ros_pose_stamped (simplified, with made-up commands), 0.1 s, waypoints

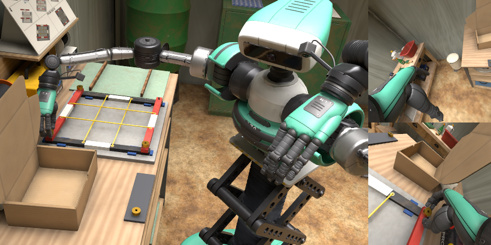R 602 -459 922, 0 0 -100, 66 75 0, 30, tips 15 25 124, 24 70 126, 6 69 125, -10 40 66, -21 40 59. L 413 323 1268, 0 0 -100, -100 0 0, 96, tips 15 12 123, 21 -106 124, 4 -106 125, -13 -107 122, -28 -104 102. Base. Camera 933 633 1701, -53 -64 -55, -80 59 9
right_pose: {position: {x: 0.6017, y: -0.4589, z: 0.9222}, orientation: {x: 0.354, y: 0.935, z: -0.001, w: 0.000}}
right_gripper: {position: 0.0299}
right_thumb: {thumb_x: 0.0149, thumb_y: 0.0246, thumb_z: 0.1241}
right_index: {index_x: 0.0241, index_y: 0.0697, index_z: 0.1257}
right_middle: {middle_x: 0.0064, middle_y: 0.0693, middle_z: 0.1254}
right_ring: {ring_x: -0.0100, ring_y: 0.0400, ring_z: 0.0660}
right_little: {little_x: -0.0212, little_y: 0.0396, little_z: 0.0590}
left_pose: {position: {x: 0.4127, y: 0.3227, z: 1.2677}, orientation: {x: 0.707, y: -0.707, z: 0.001, w: 0.000}}
left_gripper: {position: 0.0960}
left_thumb: {thumb_x: 0.0150, thumb_y: 0.0120, thumb_z: 0.1231}
left_index: {index_x: 0.0211, index_y: -0.1057, index_z: 0.1242}
left_middle: {middle_x: 0.0040, middle_y: -0.1062, middle_z: 0.1253}
left_ring: {ring_x: -0.0125, ring_y: -0.1069, ring_z: 0.1215}
left_little: {little_x: -0.0281, little_y: -0.1044, little_z: 0.1022}
base: {forward: 0.0000, left: 0.0000, turn_left: 0.000}

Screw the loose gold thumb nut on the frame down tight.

right_pose: {position: {x: 0.6017, y: -0.4583, z: 0.9215}, orientation: {x: 0.263, y: 0.965, z: -0.002, w: 0.004}}
right_gripper: {position: 0.0300}
right_thumb: {thumb_x: 0.0143, thumb_y: 0.0252, thumb_z: 0.1241}
right_index: {index_x: 0.0233, index_y: 0.0702, index_z: 0.1257}
right_middle: {middle_x: 0.0064, middle_y: 0.0701, middle_z: 0.1254}
right_little: {little_x: -0.0213, little_y: 0.0386, little_z: 0.0598}
left_pose: {position: {x: 0.4125, y: 0.3234, z: 1.2683}, orientation: {x: 0.707, y: -0.707, z: -0.001, w: 0.000}}
base: {forward: -0.0001, left: 0.0003, turn_left: 0.001}
